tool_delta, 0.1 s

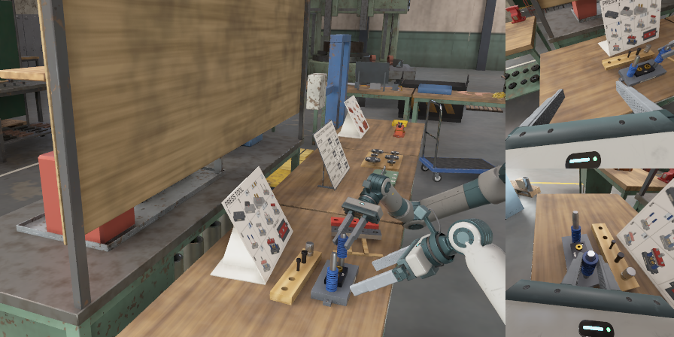R 309 681 1398, -55 60 -58, -72 0 69, 34. L 286 564 981, -64 63 44, 56 0 83, 128. Base. Camera 798, 1 29 96, 100 -2 0

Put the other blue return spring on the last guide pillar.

R473500519500500500490 L500500500 B500500500
